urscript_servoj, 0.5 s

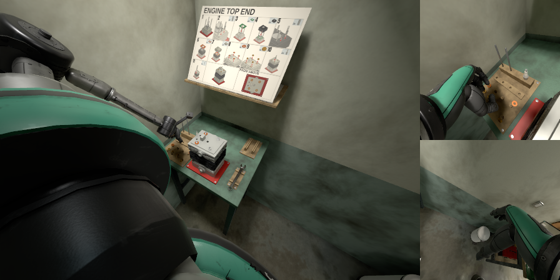R joints 17 73 28 112 78 -103 14, 378 -440 493, 0 0 -100, 100 0 0, 96, tips 15 -12 123, 21 106 124, 4 106 125, -13 107 122, -28 104 102. L joints -13 107 -36 115 26 -49 147, 335 539 124, 24 -4 -97, -27 -96 -2, 15, tips 18 -26 107, 17 -68 108, 6 -43 74, -10 -40 66, -21 -39 59. Torso joints 406. Base. Head 43 45. Camera 64 55 642, 51 48 -71, 68 -73 -1
servoj([0.3048, 1.2699, 0.4961, 1.9630, 1.3543, -1.7946, 0.2432]) # right
rq_move(0) # right
set_thumb([0.015, -0.012, 0.123]) # right
set_index([0.021, 0.106, 0.124]) # right
set_middle([0.004, 0.106, 0.125]) # right
set_ring([-0.013, 0.107, 0.122]) # right
set_little([-0.028, 0.104, 0.102]) # right
servoj([-0.2205, 1.8665, -0.6339, 2.0108, 0.4591, -0.8494, 2.5722]) # left
rq_move(216) # left
set_thumb([0.018, -0.026, 0.107]) # left
set_index([0.017, -0.068, 0.108]) # left
set_middle([0.006, -0.043, 0.074]) # left
set_ring([-0.010, -0.040, 0.066]) # left
set_little([-0.021, -0.039, 0.059]) # left
set_torso([0.406])
set_base([0.000, 0.000, 0.0000])
set_head([0.7509, 0.7844])

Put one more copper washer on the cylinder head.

servoj([-0.2061, 1.5856, -0.4680, 1.8753, 0.6034, -1.1875, 2.5157]) # left
set_ring([-0.010, -0.040, 0.065]) # left
set_little([-0.021, -0.039, 0.060]) # left
set_base([0.000, 0.000, 0.0001])
